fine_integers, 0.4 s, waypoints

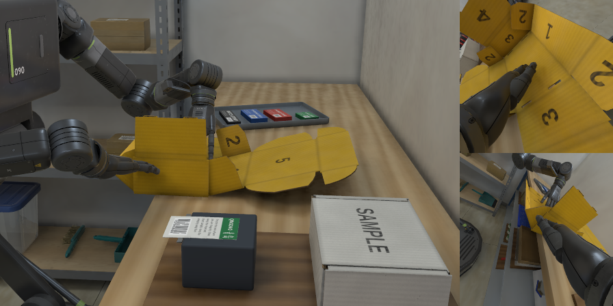R 389 -195 842, 3 23 -97, 14 96 24, 27, tips 56 104 74, 26 141 100, 2 150 105, -18 145 97, -40 123 85. L 434 164 819, 1 9 -100, -13 99 9, 30, tips 55 -104 74, 27 -144 97, 5 -154 102, -18 -145 97, -40 -123 85. Base. Camera 890 -1153 1302, -25 91 -32, 96 27 1
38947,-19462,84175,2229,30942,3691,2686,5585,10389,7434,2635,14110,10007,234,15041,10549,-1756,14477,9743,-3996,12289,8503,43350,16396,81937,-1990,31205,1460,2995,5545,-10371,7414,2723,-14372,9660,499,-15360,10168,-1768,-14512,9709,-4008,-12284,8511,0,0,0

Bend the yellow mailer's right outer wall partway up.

33183,-24970,85884,4084,30517,3948,3036,5594,10420,7446,2655,14334,9698,570,15667,9828,-1747,14493,9718,-4001,12342,8454,43026,16736,80835,-1933,31354,2704,1464,5631,-10413,7422,2734,-14325,9708,519,-13103,12069,-1776,-14508,9714,-4019,-12280,8489,1,0,0
